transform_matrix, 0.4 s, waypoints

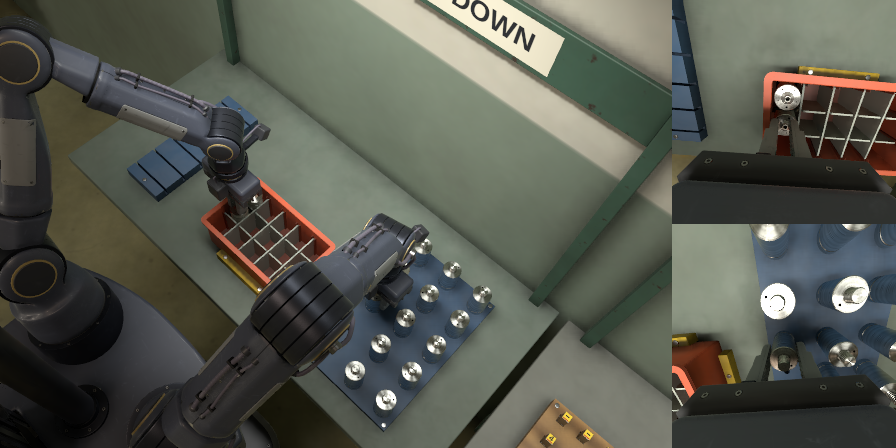R 478 -221 59, 0 0 -100, 0 -100 0, 35. L 420 96 92, 0 0 -100, 0 -100 0, 15. Base. Camera 79 -458 1138, 37 32 -87, 69 -72 3
right matrix: 1.000 -0.004 0.003 0.478 -0.004 -1.000 -0.001 -0.221 0.003 0.001 -1.000 0.059; gripper: 0.035
left matrix: 1.000 -0.001 0.001 0.420 -0.001 -1.000 0.000 0.096 0.001 0.000 -1.000 0.092; gripper: 0.015
base: 0.000 0.000 0.000

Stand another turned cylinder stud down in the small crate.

right matrix: 1.000 -0.004 0.002 0.478 -0.004 -1.000 0.008 -0.220 0.002 -0.008 -1.000 0.065; gripper: 0.025
left matrix: 1.000 -0.002 0.000 0.420 -0.002 -1.000 0.000 0.095 0.000 0.000 -1.000 0.097; gripper: 0.014
